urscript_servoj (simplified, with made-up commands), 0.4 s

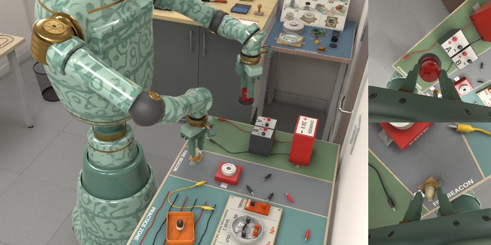R joints 73 2 -112 86 -134 79 -95, 352 34 39, -1 0 -100, -26 -97 0, 30. L joints 46 41 -44 109 110 -138 146, 437 245 189, 0 1 -100, 72 -69 0, 40. Torso joints 380. Base. Camera 881 -988 1046, -39 69 -61, 87 49 0
right: servoj([1.2720, 0.0384, -1.9634, 1.4943, -2.3449, 1.3789, -1.6551])
right: rq_move(185)
left: servoj([0.7964, 0.7188, -0.7595, 1.8947, 1.9244, -2.4058, 2.5492])
left: rq_move(161)
set_torso([0.380])
set_base([0.000, 0.000, 0.0000])

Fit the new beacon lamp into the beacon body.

right: servoj([1.2580, 0.0376, -1.9664, 1.4781, -2.3483, 1.3631, -1.6580])
left: rq_move(172)
